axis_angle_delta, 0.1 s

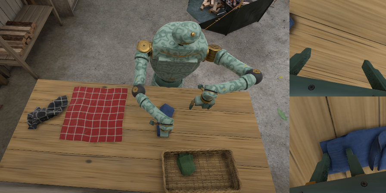R 647 -79 796, -4 0 -100, -100 1 4, 35. L 498 153 908, 1 0 -100, -9 100 0, 110. Base. Camera 978 -192 1900, -48 -2 -88, -6 100 1

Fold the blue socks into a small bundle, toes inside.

right position: -0.4 0.0 -0.3; rotation: -0.20 0.98 0.03 0.9; gripper: 3.1
left position: 0.0 0.0 0.0
base: 0.0 0.0 0.0
